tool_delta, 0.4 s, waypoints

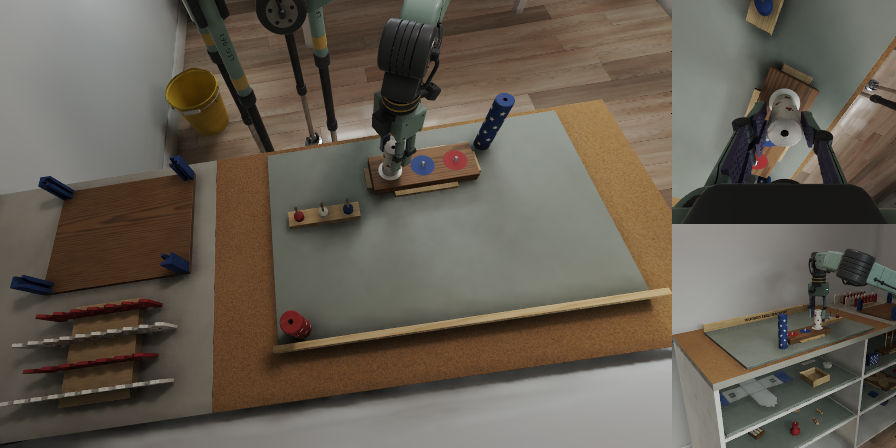R 76 575 408, 0 100 0, -54 0 84, 44. Base. Camera 682, -7 92 40, 100 8 0

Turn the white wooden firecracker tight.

R500501500500500502486
